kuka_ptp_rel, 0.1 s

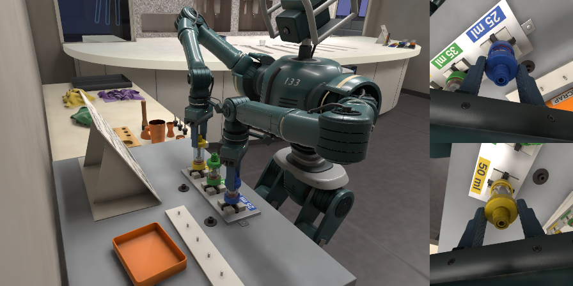R joints 134 29 -129 127 -64 59 132, 334 -113 137, 0 0 -100, 81 59 0, 45. L joints 99 38 -99 127 -86 83 -140, 333 106 105, 0 0 -100, 74 67 0, 45. Torso joints 392. Base. Camera 741 735 548, -44 -80 -41, -88 47 3

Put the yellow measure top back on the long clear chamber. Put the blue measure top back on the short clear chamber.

R: PTP_REL {A1 0.06, A2 0.00, A3 -0.02, A4 0.10, A5 -0.08, A6 -0.09, A7 0.14}
R: GRIP(59.1)
L: PTP_REL {A1 -0.01, A2 -0.04, A3 0.00, A4 -0.07, A5 0.07, A6 0.06, A7 -0.19}
L: GRIP(58.7)
